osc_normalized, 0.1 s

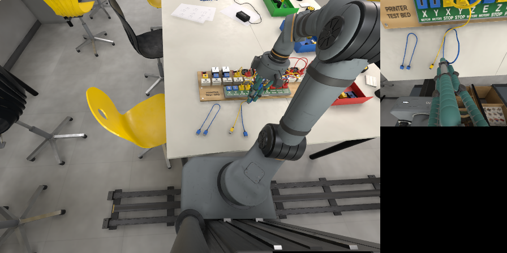R 438 -117 140, -12 12 -99, 65 -74 -17, 20. Base. Head 0 63. Camera 3 168 700, 45 0 -89, 0 -100 0

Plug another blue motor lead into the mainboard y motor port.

[0.072, 0.024, 0.002, -0.063, -0.049, -0.071, 1.00, 0.000, 0.000, 0.000, 0.000, 0.000]
